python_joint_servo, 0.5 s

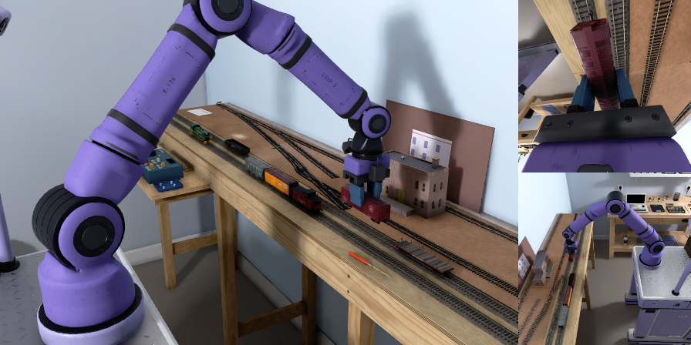R joints -13 38 -18 97 16 47 79, 870 -62 104, 0 1 -100, 100 -1 0, 36. Camera 133 -961 590, 43 84 -34, 88 -47 -3
arm.servo_j([-0.233, 0.655, -0.314, 1.700, 0.272, 0.828, 1.375])
arm.gripper.move(0.036)

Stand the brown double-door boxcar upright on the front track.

arm.servo_j([-0.043, 0.630, -0.321, 1.754, 0.273, 0.802, 1.168])
arm.gripper.move(0.033)
